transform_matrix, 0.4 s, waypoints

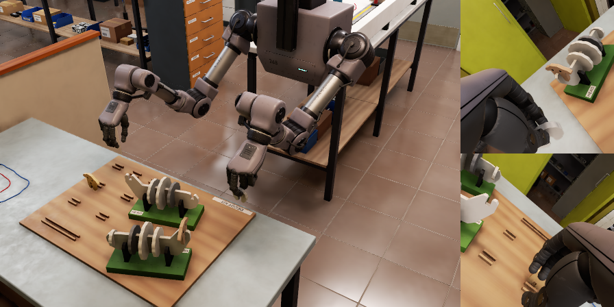R 612 -326 170, 5 1 -100, 98 17 5, 24, tips 15 27 124, 22 66 125, 5 66 125, -11 40 66, -27 37 59. L 619 198 224, 5 1 -100, -100 0 -5, 3, tips 15 -37 124, 21 -54 126, 5 -55 125, -12 -43 56, -28 -40 51. Base. Camera 1349 789 983, -63 -53 -56, -63 77 -3
right matrix: -0.170 0.984 0.047 0.612 0.985 0.170 0.011 -0.326 0.003 0.048 -0.999 0.170; gripper: 0.024; thumb: 0.015 0.027 0.124; index: 0.022 0.066 0.125; middle: 0.005 0.066 0.125; ring: -0.011 0.040 0.066; little: -0.027 0.037 0.059
left matrix: 0.004 -0.999 0.050 0.619 -1.000 -0.003 0.009 0.198 -0.008 -0.050 -0.999 0.224; gripper: 0.003; thumb: 0.015 -0.037 0.124; index: 0.021 -0.054 0.126; middle: 0.005 -0.055 0.125; ring: -0.012 -0.043 0.056; little: -0.028 -0.040 0.051
base: 0.000 0.000 0.000

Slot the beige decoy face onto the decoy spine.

right matrix: -0.050 0.997 0.050 0.716 0.999 0.050 0.003 -0.382 0.000 0.050 -0.999 0.098; index: 0.022 0.067 0.125; middle: 0.005 0.065 0.125; ring: -0.012 0.040 0.066; little: -0.027 0.038 0.059
left matrix: 0.004 -0.999 0.050 0.619 -1.000 -0.003 0.008 0.198 -0.008 -0.050 -0.999 0.224; gripper: 0.000; thumb: 0.021 -0.073 0.105; index: 0.019 -0.033 0.116; middle: 0.005 -0.039 0.116; ring: -0.012 -0.042 0.056; little: -0.027 -0.040 0.051
